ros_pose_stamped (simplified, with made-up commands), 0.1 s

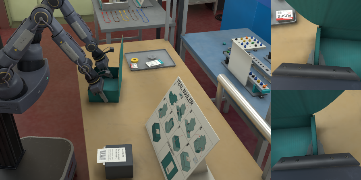R 544 -94 21, 41 1 -91, 4 -100 0, 9. L 537 146 26, 44 2 -90, 4 -100 0, 9. Base. Camera 798 -1393 977, -6 82 -56, 100 7 0
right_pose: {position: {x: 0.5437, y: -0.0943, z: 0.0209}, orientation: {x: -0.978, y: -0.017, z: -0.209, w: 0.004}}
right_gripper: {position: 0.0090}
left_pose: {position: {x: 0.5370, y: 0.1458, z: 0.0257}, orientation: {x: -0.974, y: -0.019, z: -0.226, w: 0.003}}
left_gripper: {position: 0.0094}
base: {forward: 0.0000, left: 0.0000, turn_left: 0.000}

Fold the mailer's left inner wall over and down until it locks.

right_pose: {position: {x: 0.5433, y: -0.0935, z: 0.0097}, orientation: {x: -0.974, y: -0.019, z: -0.225, w: 0.004}}
right_gripper: {position: 0.0044}
left_pose: {position: {x: 0.5370, y: 0.1477, z: 0.0039}, orientation: {x: -0.974, y: -0.021, z: -0.225, w: 0.004}}
left_gripper: {position: 0.0077}
base: {forward: 0.0001, left: 0.0001, turn_left: 0.000}
